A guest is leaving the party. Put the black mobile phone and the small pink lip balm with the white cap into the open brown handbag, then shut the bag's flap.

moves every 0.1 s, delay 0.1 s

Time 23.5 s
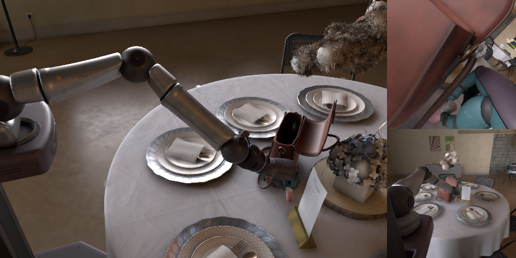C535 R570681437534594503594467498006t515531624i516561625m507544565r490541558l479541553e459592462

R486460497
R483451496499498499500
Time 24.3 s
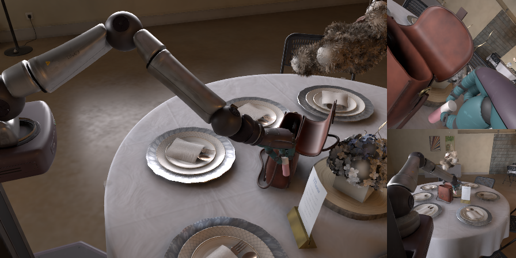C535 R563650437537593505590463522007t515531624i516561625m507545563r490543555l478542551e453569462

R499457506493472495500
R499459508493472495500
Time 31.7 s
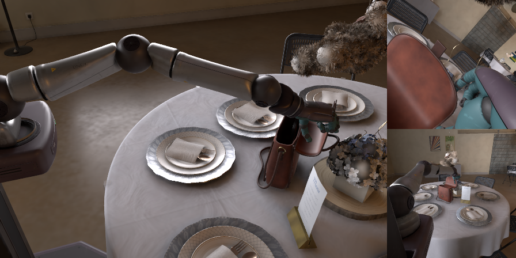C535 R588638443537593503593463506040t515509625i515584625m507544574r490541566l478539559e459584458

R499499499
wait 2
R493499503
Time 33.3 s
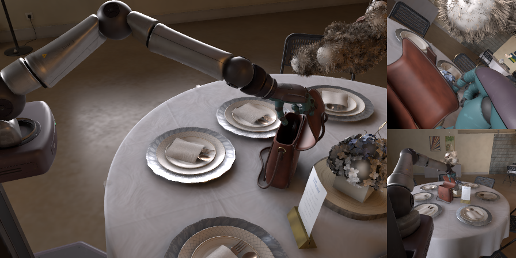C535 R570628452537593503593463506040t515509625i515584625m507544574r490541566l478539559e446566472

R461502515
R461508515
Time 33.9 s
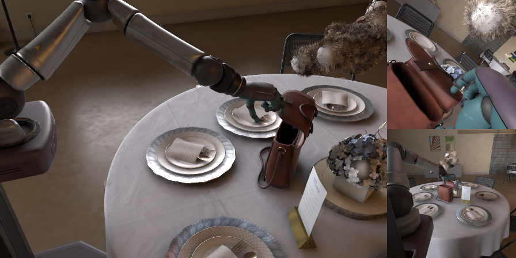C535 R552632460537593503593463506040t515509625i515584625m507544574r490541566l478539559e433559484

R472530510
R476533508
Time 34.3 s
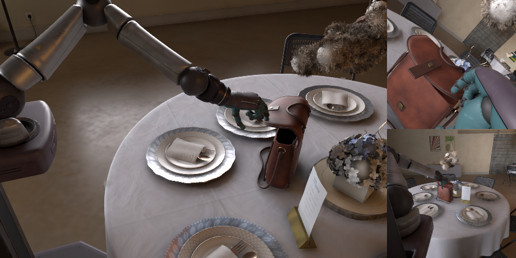C535 R542643464537593503593463506040t515509625i514584625m507544574r490541566l478539559e428566494

R489530503
R493519501
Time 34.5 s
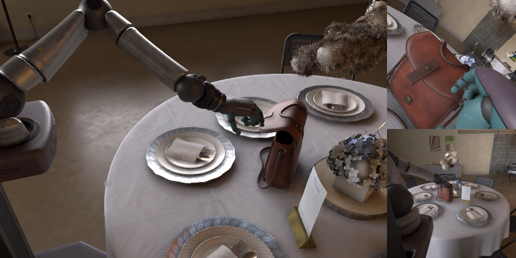C535 R540649465537593503593463506040t515509625i514584625m507544574r490541566l478539559e427571497

R496510500
hold
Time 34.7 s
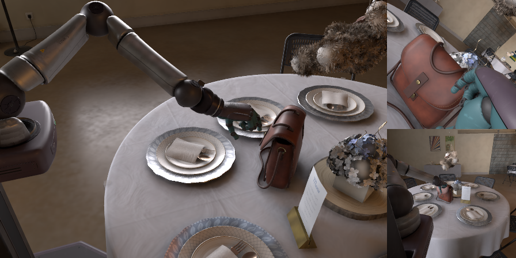C535 R539651465537593503593463506040t515509625i514584625m507544574r490541566l478539559e427573498

hold
hold
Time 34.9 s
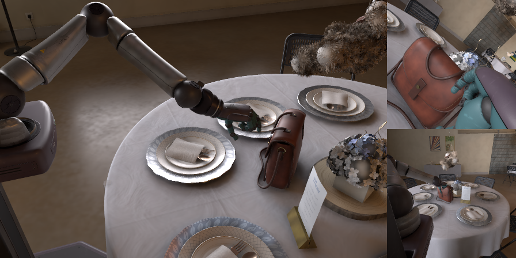C535 R539651465537593503593463506040t515509625i514584625m507544574r490541566l478539559e427574498

hold
hold
R500499499
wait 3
R492493497t500488500i500512500
R483486495t501479498i501518499
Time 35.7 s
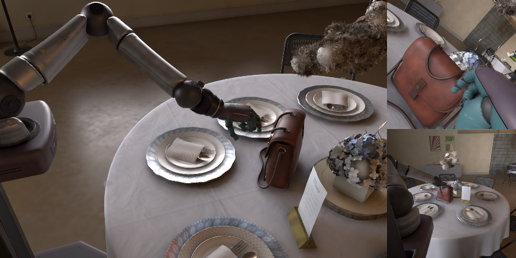C535 R539651465537593503593463506041t515509625i514585625m507544574r490541566l478539559e427573498

R470476492i501516499
R462469491i501510498
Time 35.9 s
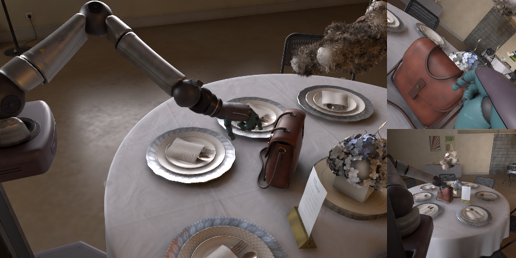C535 R536649464537593503593463506062t515494624i515599625m507544574r490541566l478539559e424570499

R457466490t500496500
R458467490
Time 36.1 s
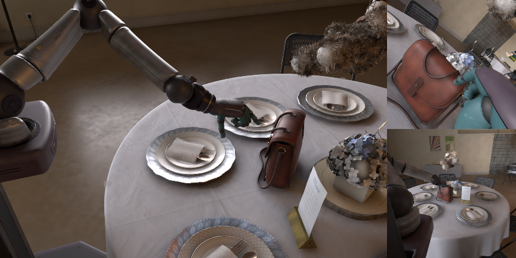C535 R530644463537593503593463506070t516489623i515604624m507544574r490541566l478539559e419565500

R464472491
R472478493
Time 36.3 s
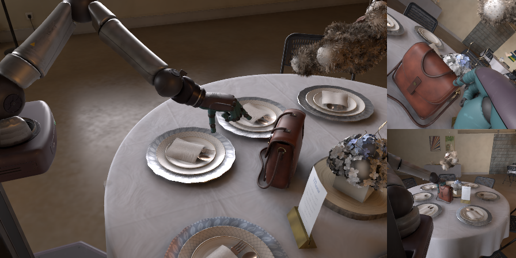C535 R525640462537593503592462506070t515487623i515602625m507544574r490541566l478539559e416562500

R483487495
hold
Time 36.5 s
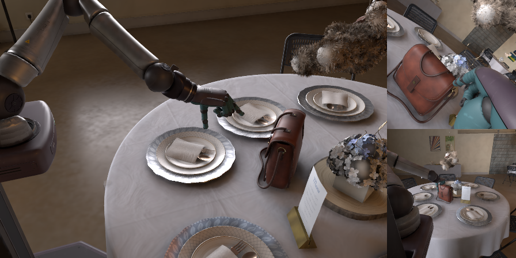C535 R519635461537593503593463506070t515487623i515601625m507544574r490541566l478539559e410556499

hold
hold
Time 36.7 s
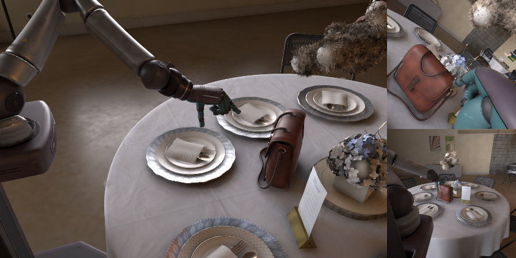C535 R517634461537593503593463506070t515487623i515601625m507544574r490541566l478539559e410556499

hold
hold
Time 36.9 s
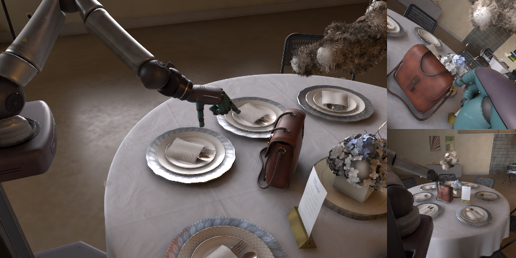C535 R517634461537593503593463506070t515487623i515601625m507544574r490541566l478539559e410556499

hold
hold
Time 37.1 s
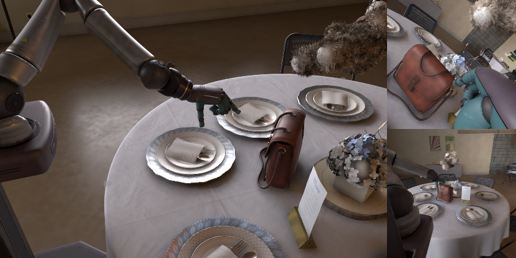C535 R517634461537593503593463506070t515487623i515601625m507544574r490541566l478539559e410556499

hold
hold
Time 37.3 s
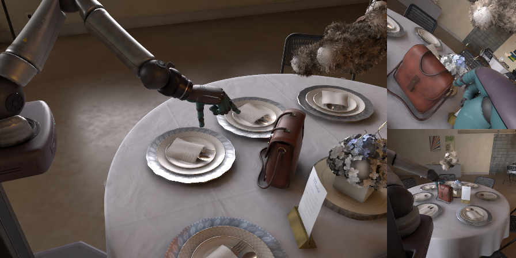C535 R517634461537593503593463506070t515487623i515601625m507544574r490541566l478539559e410556499

hold
hold
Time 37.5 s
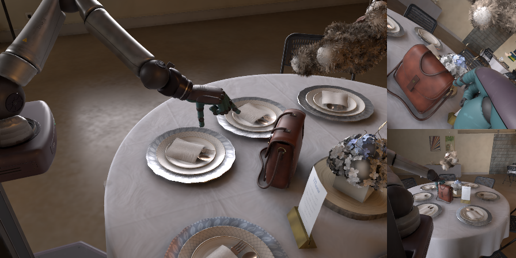C535 R518634461537593503593463506070t515487623i515601625m507544574r490541566l478539559e410556499

done
